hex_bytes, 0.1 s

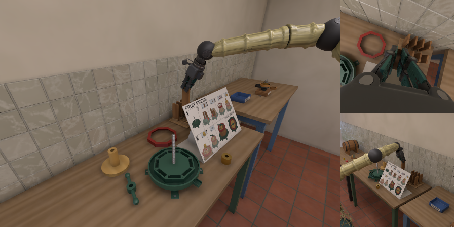R 86 273 867, -36 87 33, 67 -1 74, 11. Base. Camera 575, -1 45 89, 100 2 0

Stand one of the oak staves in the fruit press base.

8207786EA7F780680DFF0800800800
